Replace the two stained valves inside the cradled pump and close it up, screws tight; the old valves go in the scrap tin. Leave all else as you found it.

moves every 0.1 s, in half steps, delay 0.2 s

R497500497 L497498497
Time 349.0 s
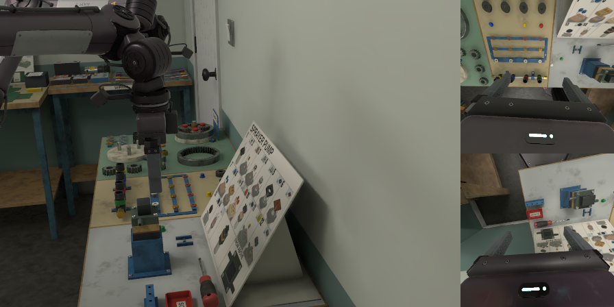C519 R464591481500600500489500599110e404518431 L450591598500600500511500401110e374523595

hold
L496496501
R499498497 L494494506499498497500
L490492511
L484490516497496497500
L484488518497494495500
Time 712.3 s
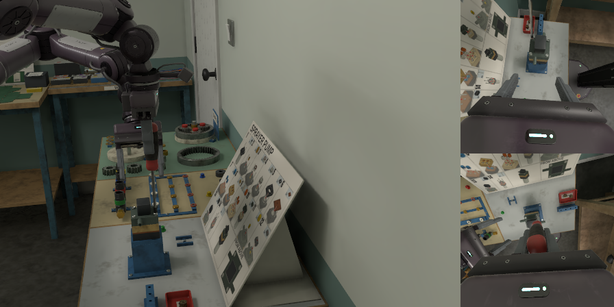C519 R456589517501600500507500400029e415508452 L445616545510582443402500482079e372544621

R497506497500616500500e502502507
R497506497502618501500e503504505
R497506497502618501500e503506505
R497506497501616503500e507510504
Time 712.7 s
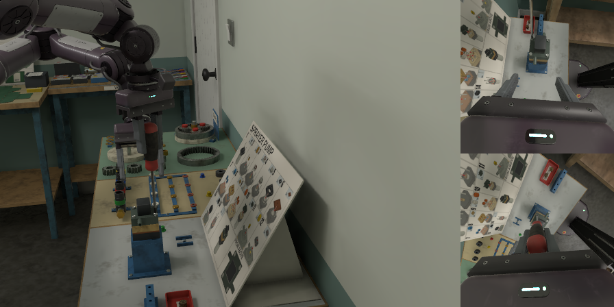C519 R456589517501600499421500438029e415508452 L445616545510582443402500482079e372544621

R497506497499616502500e508510502
R497504497500610500500
R497498497500570500500
R497490497502518501500
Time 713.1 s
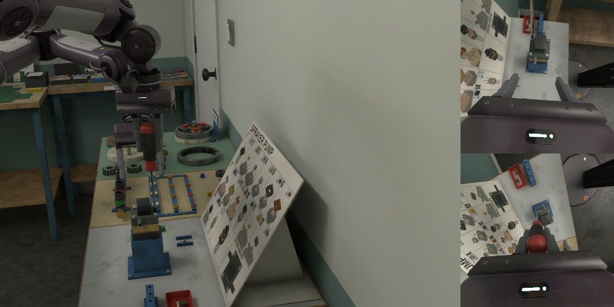C519 R456589516500600499402500521029e415509452 L446616545510582443402500482079e372544621

R497488497502458501500
R497492497500410500500
R497498497498388499500
R496498499500386500500e474476515
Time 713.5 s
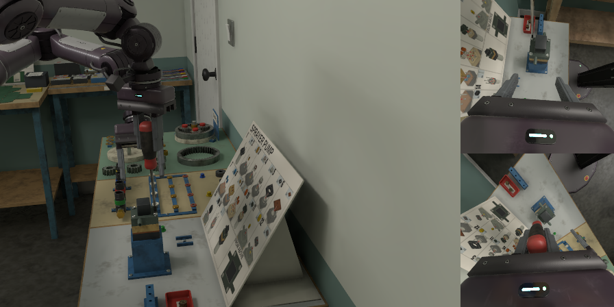C519 R456588516499600500407499536029e416509452 L446616545510582443402500482079e372544621

R499498497500386500500
R499498496501384498500
R497500497501386498500
R497498497500386500500e472482514
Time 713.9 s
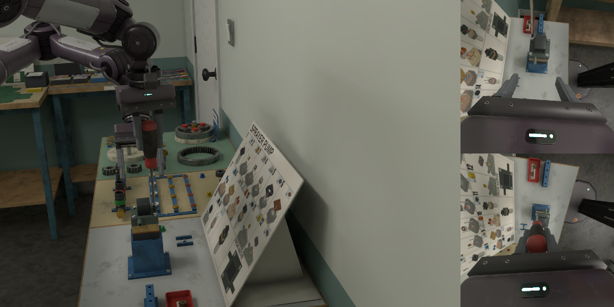C519 R456588517500600499412499453029e410504454 L445616545510582443402500482079e372544621

R499498497500386500500
R499498497500386500500
R497498497500386500500e494496506
R497498497500386500500e502502501
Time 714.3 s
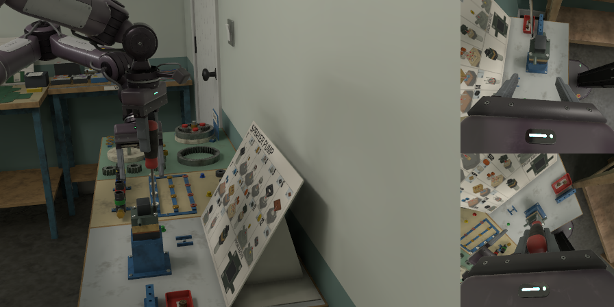C519 R456588516501600499480499402029e404499456 L446616545510582443402500482079e372544621

R499500497500384500500e506504500
R499498497500384500500e504504501
R496498499500386500500e501502503
R497498497500386500500e503504503
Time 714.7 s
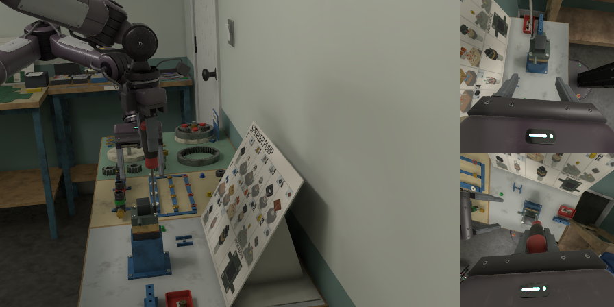C519 R456588516501600500553499415029e403498455 L446616545510582443402500482079e372544621

R499498497500386500500e505504504
R499498497500384500500e503504505
R497498497500384500500e503504505
R497498497500386500500e503504505
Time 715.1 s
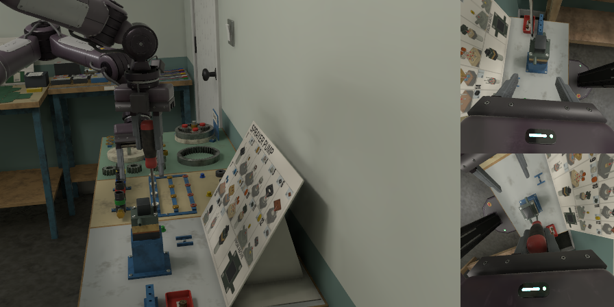C519 R456588516501600501600499497029e403498455 L445616545510582443402500482079e372544621

R497498497500386500500e499502508
R497498497500392500500
R497498497500432500500
hold
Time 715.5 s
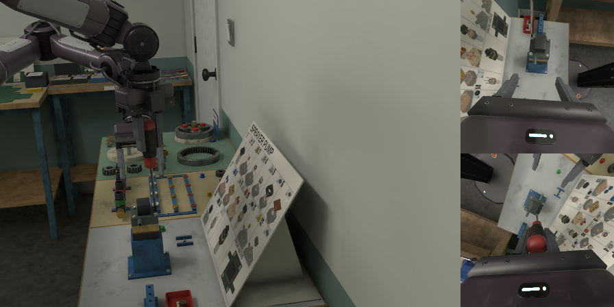C519 R456588516500600501567499574029e402498455 L446616545510582443402500482079e372544621

hold
R499498497500500500500
hold
R497500497
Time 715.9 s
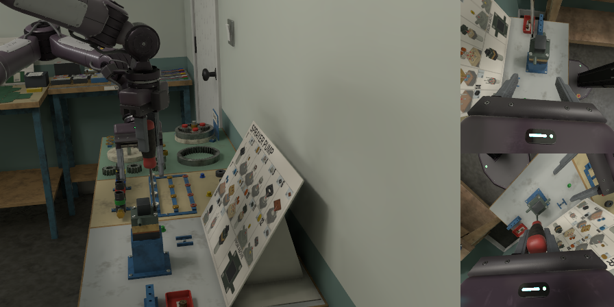C519 R456588516500600501542499591029e401497456 L445616545510582443402500482079e372544621

R497506497
R496512499500508500500
R499510497500548500500
R499506497500590500500
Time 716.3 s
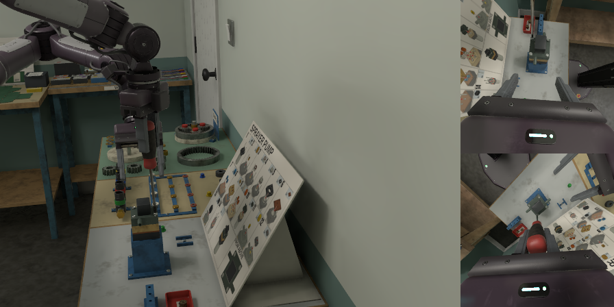C519 R456588516500600501542499591029e401497456 L446616545510582443402500482079e372544621

R499506497502612501500
R499506497502616501500
R499506497500616500500
R499506497500616500500
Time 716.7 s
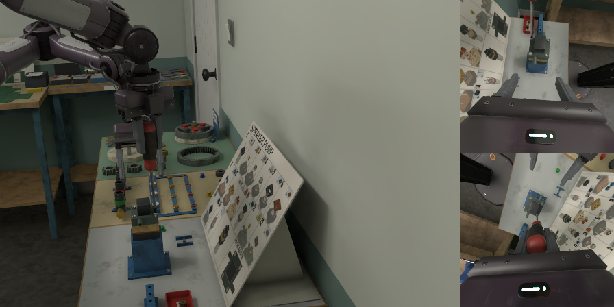C519 R456589517500600501584499554029e405500454 L445616545510582443402500482079e372544621

R497506497500616500500
R497506495500616500500
R497506495502618501500
R497506495502618501500
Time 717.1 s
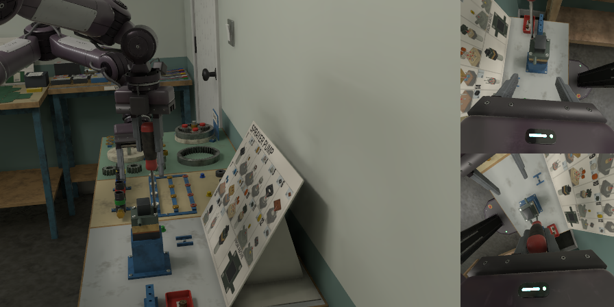C519 R456589517501600500596499471029e411505453 L445616545510582443402500482079e372544621

R497506495500616500500e515516505
R497506497500616500500e503504511
R497506497500616500500e498500512
R497506497500616500500e498502512
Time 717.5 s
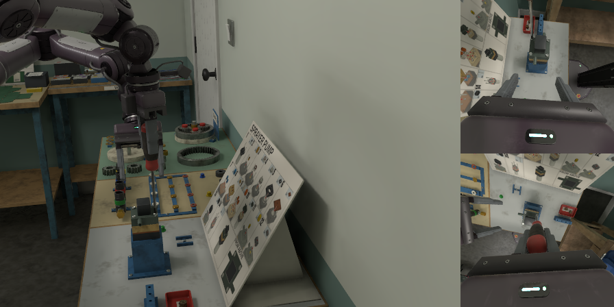C519 R456589516501600500539500408029e416509451 L446616545510582443402500482079e372544621

R497506497499616502500e503506509
R497506497499616502500e506508508
R497506497500616500500e504506508
R497506497500616500500e503506505
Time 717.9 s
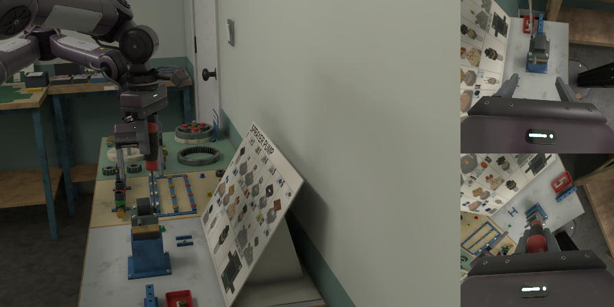C519 R456589517501600499454500411029e415508452 L445616545510582443402500482079e372544621

R497506497502616501500e503506505
R497506497502616501500e503504503
R497506497502616501500e505506504
R497504497501608503500
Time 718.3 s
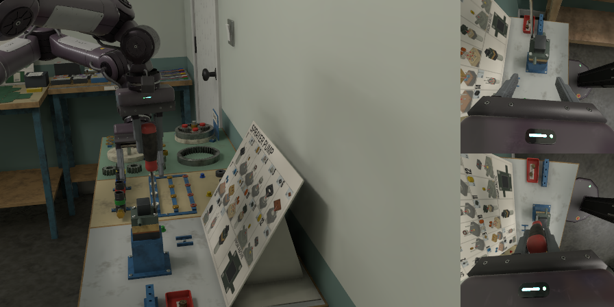C519 R456589516500600499402500478029e415509452 L445616545510582443402500482079e372544621

R497498497499568502500
R497490497500518500500
R497488497500458500500
R497492497500408500500
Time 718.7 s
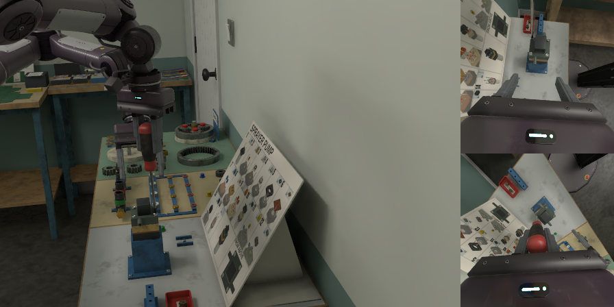C519 R456589516500600499411500545029e416510452 L445616545510582443402500482079e372544621

R497498497500388500500
R497500497500386500500
R499498497500386500500
R499498497500386500500e473476512
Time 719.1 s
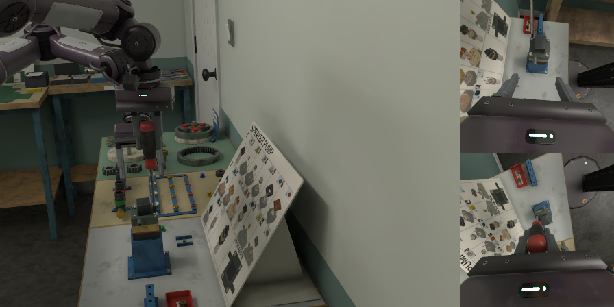C519 R456588516500600499400499494029e413507453 L445616545510582443402500482079e372544621

R497498497500386500500
R497498497501386498500
R499498497503386499500
R499498497500386500500
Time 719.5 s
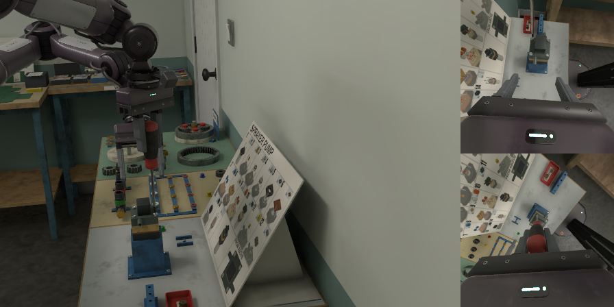C519 R456588516500600499440499420029e407502455 L446616545510582443402500482079e372544621

R499498497500386500500e488496511
R499498497500386500500e501502504
R497498497500386500500e504502501
R497498497500386500500e501502504
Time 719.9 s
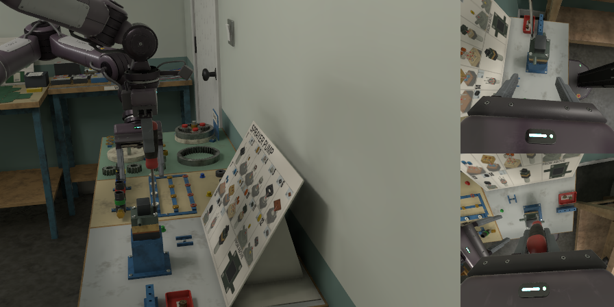C519 R456588516501600499512499401029e403499456 L445616545510582443402500482079e372544621

R497498497500384500500e503504503
R498498499500384500500e503504503
R498498499500386500500e503502505
R497498497500386500500e503502505
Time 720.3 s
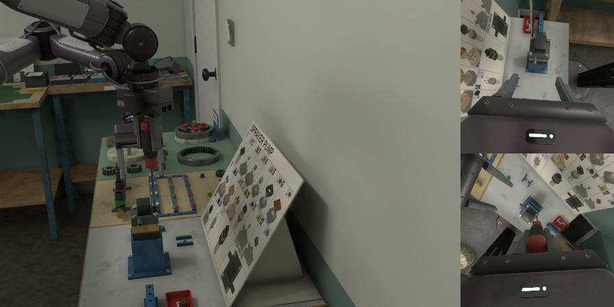C519 R456588516501600500589499455029e403498455 L446616545510582443402500482079e372544621

R497498497500384500500e505504504
R497498497500384500500e503504505
R497498497500386500500e504506506
R497500497500394500500
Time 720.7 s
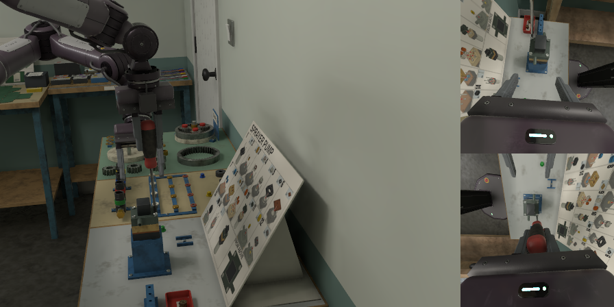C519 R456588517501600501592499539029e403498455 L446616545510582443402500482079e372544621

R499508497500434500500
R499512497500484500500
R499508497500544500500
R499506497500592500500
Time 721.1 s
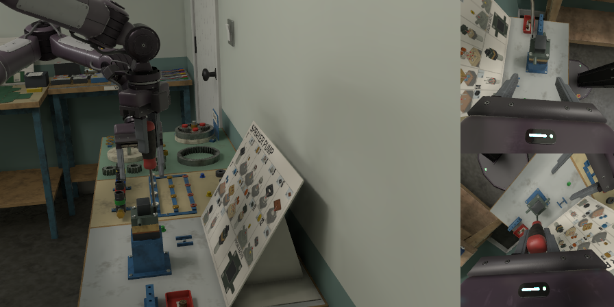C519 R456589516500600501543499590029e402498456 L446616545510582443402500482079e372544621

R499506497502614501500
R499506497502618501500
R497506497500618500500
R497506497500616500500
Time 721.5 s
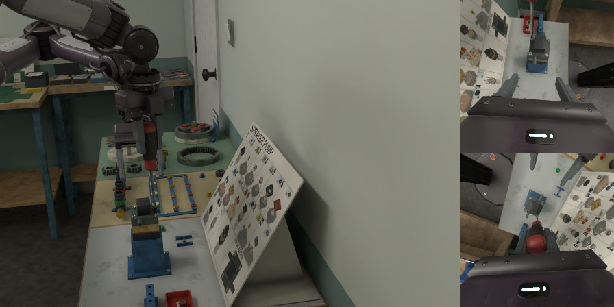C519 R456590517500600501584499554029e406500454 L445616545510582443402500482079e372544621

R497506497500616500500
R497506495502618501500
R497506495502618501500
R497506495500618500500e520522502
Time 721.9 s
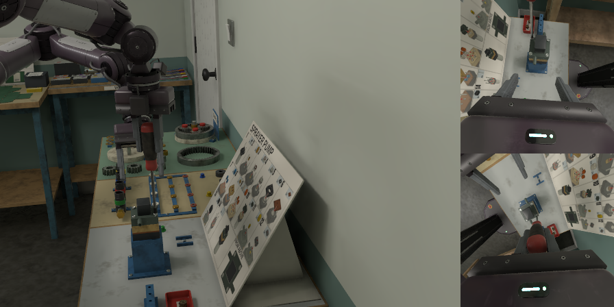C519 R456590517501600500596499471029e412505452 L445616545510582443402500482079e372544621

R497506497500618500500e510512507
R497506497500618500500e503506509
R497506497500618500500e501506509
R497506497500616500500e501504509
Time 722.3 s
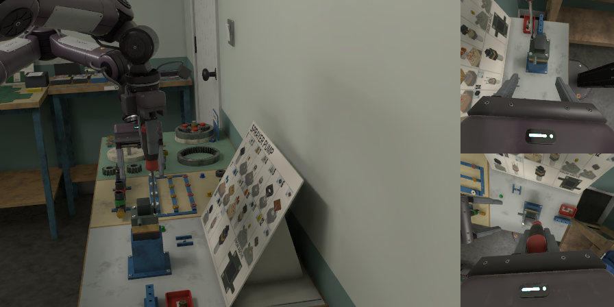C519 R456590516501600500539499408029e416509451 L446616545510582443402500482079e372544621

R497506497500616500500e501504509
R497506497501618503500e502504507
R497506497501618503500e502504507
R497506497500616500500e506508506
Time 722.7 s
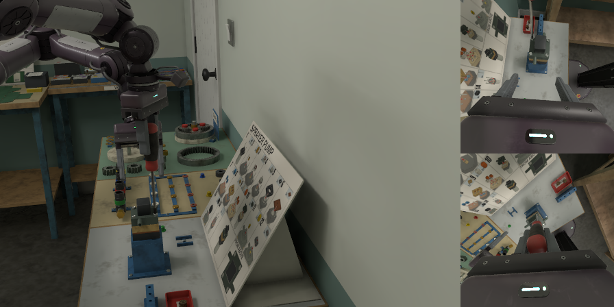C519 R456590516501600499455500411029e415509452 L445616545510582443402500482079e372544621

R497506497500618500500e507508504
R497506497502618501500e503504503
R497506497502616501500e503504503
R497506497500610500500e508510502
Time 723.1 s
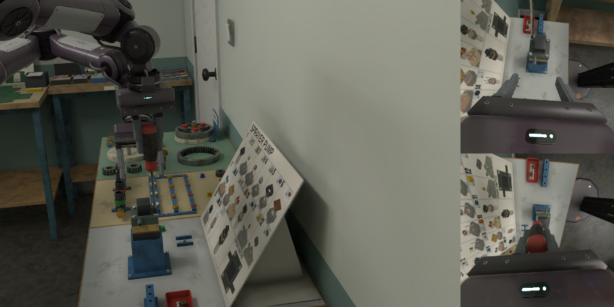C519 R456590516500600499406500467029e415509452 L445616545510582443402500482079e372544621

R496506499500570500500
hold
R497506497502506501500
hold
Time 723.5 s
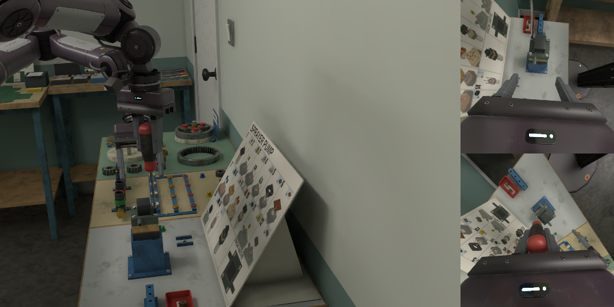C519 R456590516500600499412500548029e416509452 L445616545510582443402500482079e372544621

hold
R496498499
R496490499500492500500e488490511
R496490499500452500500e479480514
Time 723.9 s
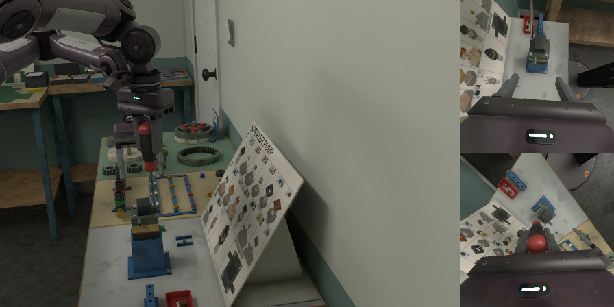C519 R456590516500600500413500550029e416510452 L445616545510582443402500482079e372544621

R497492497500410500500e475476513
R497496495500390500500e474478515
R499498496501386498500
R499498497501386498500
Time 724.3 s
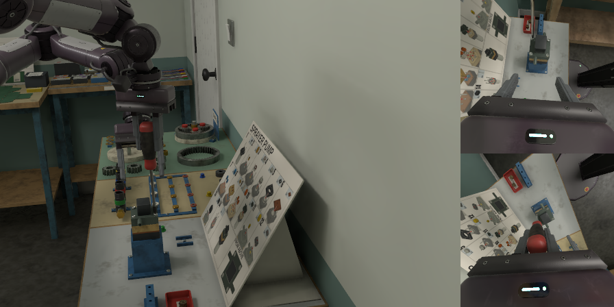C519 R456589517499600499401499516029e412506453 L446616545510582443402500482079e372544621

R499498497500386500500
R499498497500386500500
R497498497500386500500
R497498497501386498500e487492508
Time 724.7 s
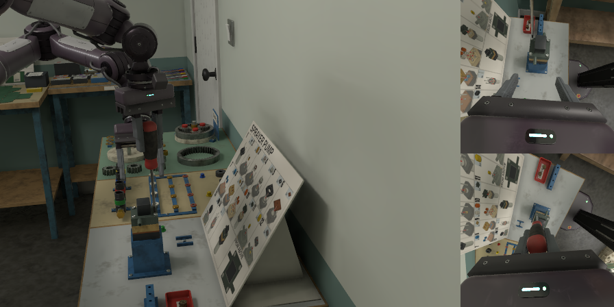C519 R456588516500600499424500435029e406501455 L446616545510582443402500482079e372544621

R499498497501386498500e498498506
R499498497500386500500e503502503
R499500497500384500500e505504504
R497500497500384500500e503504503
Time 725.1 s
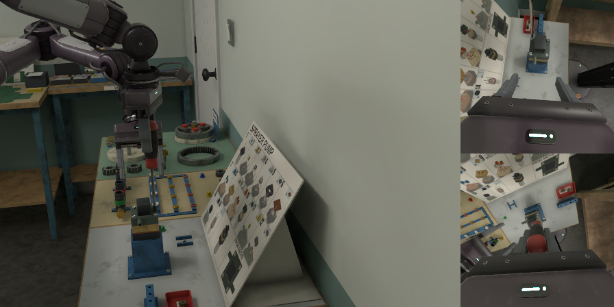C519 R456588516501600500501500400029e403498456 L445616545510582443402500482079e372544621

R497498497500386500500e503504503
R497496497500386500500e503504503
R497498497500384500500e505504504
R499498497500384500500e503504505
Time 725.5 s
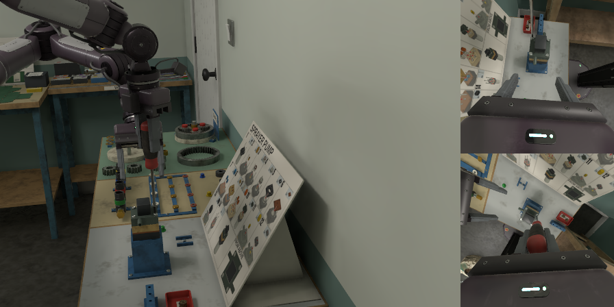C519 R456589516501600500577499437029e403498455 L446616545510582443402500482079e372544621

R499498497500386500500e504504506
R497498497500386500500e504504506
R496500499500384500500e503502505
R497500497500384500500e502504507
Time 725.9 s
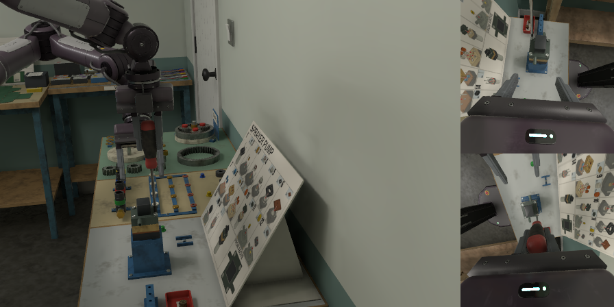C519 R456588516501600501598499518029e403498455 L446616545510582443402500482079e372544621

R497500497500392500500
R499506497500434500500
R499510497500486500500
R499508497500546500500
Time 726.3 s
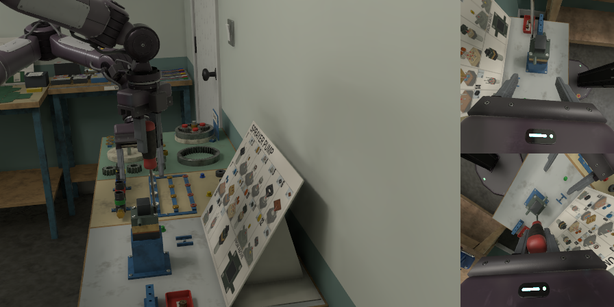C519 R456589517500600501559499581029e402498456 L446616545510582443402500482079e372544621

R497506497500592500500e533522490
R499506497500612500500
R499506497502616501500
R497506497502618501500
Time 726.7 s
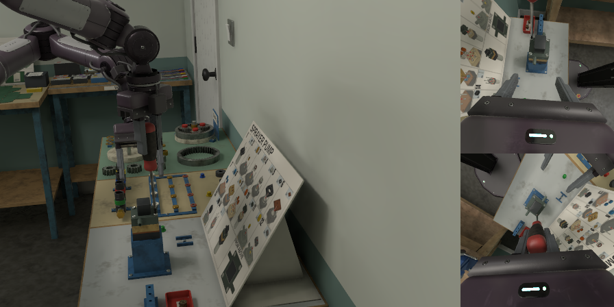C519 R456590517500600501563500578029e405500455 L445616545510582443402500482079e372544621

R497506497500618500500
R497506497500618500500
R497506495500618500500
R497506495500616500500e521522499
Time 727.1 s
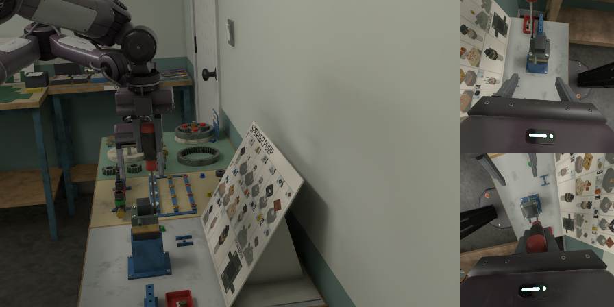C519 R456590517501600501600499492029e411504452 L445616545510582443402500482079e372544621

R497506495500616500500
R497506497500618500500e513516506
R497506497500618500500e504506508
R497506497500618500500e499502508
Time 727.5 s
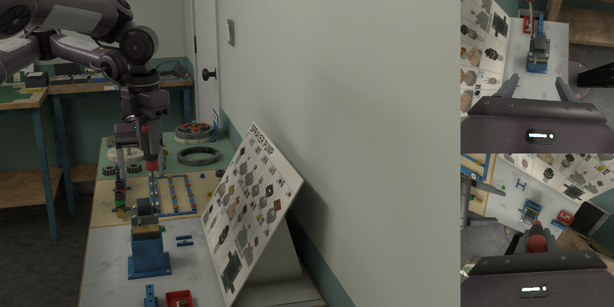C519 R456590517502600500558499419029e416509451 L445616545510582443402500482079e372544621

R497506497500618500500e499502508
R497506497500618500500e502506507
R497506497502616501500e504506508
R497506497501616503500e502504507
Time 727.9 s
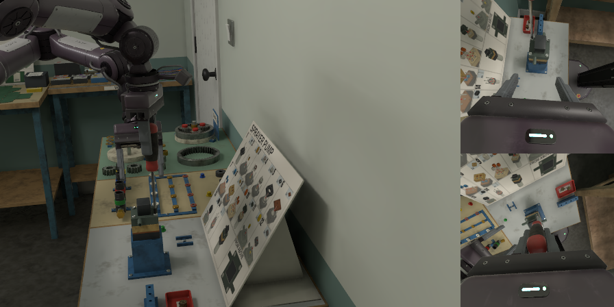C519 R456590517502600499474500403029e415509452 L445616545510582443402500482079e372544621

R497506497501618503500e504506508
R497506497500618500500e504506506
R496506499500616500500e507508504
R497506497500616500500e506508502
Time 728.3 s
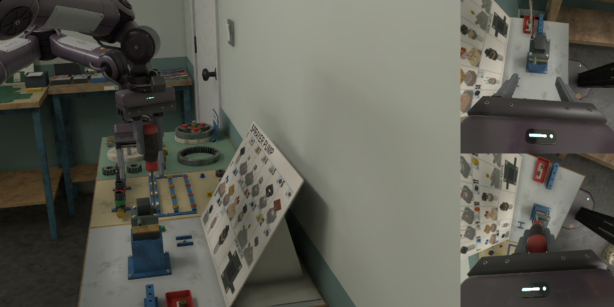C519 R456590516500600499410500457029e415509452 L445616545510582443402500482079e372544621

R497504497502610501500
R497498497502570501500
R497490497500518500500
R497488497500458500500
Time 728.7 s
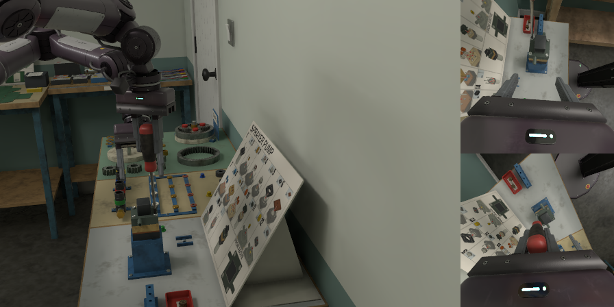C519 R456590516500600499408500540029e416510452 L445616545510582443402500482079e372544621

R497492497500410500500
R497498497500390500500
R497498497500386500500e475478513
R499498497500384500500
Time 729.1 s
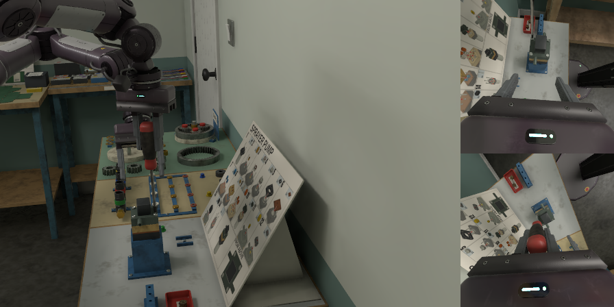C519 R456589516499600499401500516029e415508452 L446616545510582443402500482079e372544621

R499498497500386500500
R497500497501386498500
R497498497501386498500e471478512
R497498497500384500500
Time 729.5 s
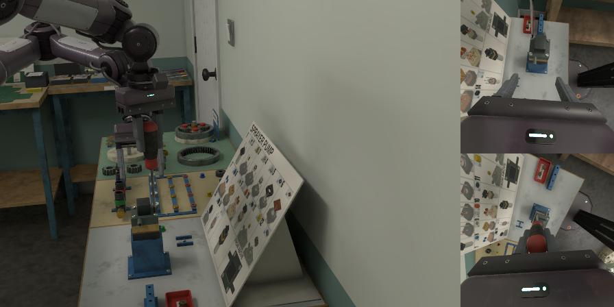C519 R456589516500600499424499435029e409503454 L446616545510582443402500482079e372544621

R499498497500386500500
R499498497500386500500e496498507
R499498497500386500500e504504501
R499500497500386500500e504504501
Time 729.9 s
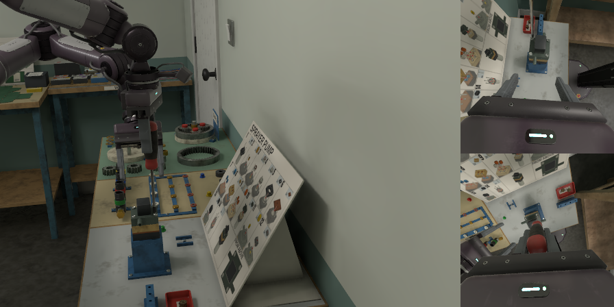C519 R456589516501600499501499400029e403499456 L445616545510582443402500482079e372544621

R497498497500386500500e501502503
R496496499500384500500e503502503
R496498499500384500500e503502503
R499500497500384500500e503502505
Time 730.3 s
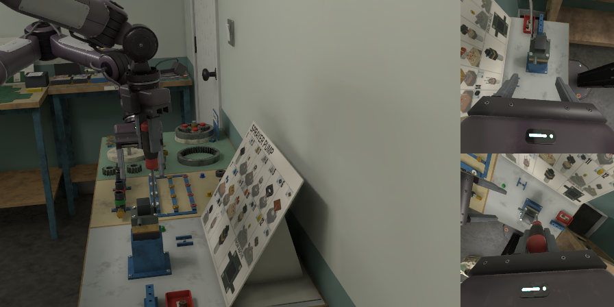C519 R456589516501600500577499436029e403499455 L446616545510582443402500482079e372544621

R499498497500386500500e503504503
R497498497500386500500e503504505
R497498497500386500500e504506506
R497498497500386500500e502504507
